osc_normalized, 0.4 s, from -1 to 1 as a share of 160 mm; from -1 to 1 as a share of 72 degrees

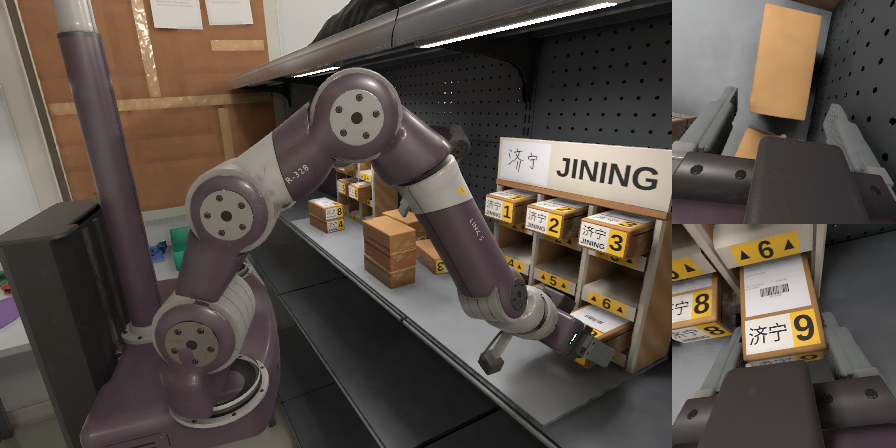R 585 -251 53, 80 14 -59, 16 -99 -1, 73. L 590 283 125, -11 55 -83, 98 21 1, 91. Base. Camera 126 -643 423, 23 92 -31, 96 -26 -6

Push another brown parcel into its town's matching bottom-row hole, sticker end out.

[0.223, 0.036, -0.017, 0.000, 0.000, 0.000, -0.49, 0.002, 0.000, -0.001, 0.000, 0.000, 0.000, -0.93, 0.000, 0.000, 0.000]
